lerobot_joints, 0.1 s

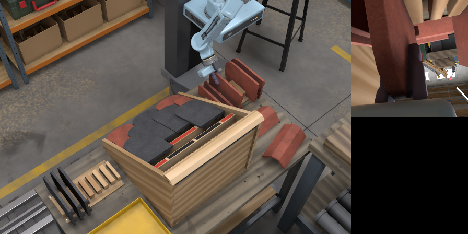R joints 31 50 -34 133 -42 -77 41, 386 -315 91, 70 -1 -71, 2 100 1, 11. Torso joints 503. Base. Camera 1312 -1404 1723, -44 39 -81, 65 76 2
{"j1.pos": 31.1, "j2.pos": 50.2, "j3.pos": -34.0, "j4.pos": 132.6, "j5.pos": -42.4, "j6.pos": -77.1, "j7.pos": 40.9, "grip.pos": 15, "t1.pos": 503.1, "forward.pos": 0.0, "left.pos": 0.0, "turn_left.pos": 0.0}

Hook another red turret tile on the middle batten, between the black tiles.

{"j1.pos": 30.9, "j2.pos": 49.5, "j3.pos": -34.3, "j4.pos": 132.8, "j5.pos": -42.8, "j6.pos": -76.7, "j7.pos": 41.1, "grip.pos": 0, "t1.pos": 503.3, "forward.pos": 0.0, "left.pos": -0.1, "turn_left.pos": 0.0}
